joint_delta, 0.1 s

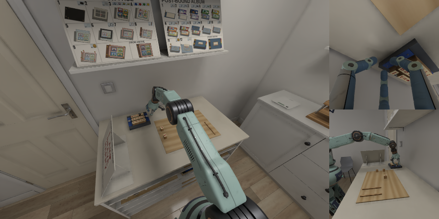R joints 3 65 41 16 53 -113, 760 8 70, 29 19 -94, -23 96 13, 33, tips 0 -27 147, 20 12 147, -20 12 147. Torso joints 311. Base. Camera 47 177 722, 70 -29 -65, -39 -92 0

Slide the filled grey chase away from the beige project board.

R508527460507518547482t500504499i495497498m505497498 B500500500
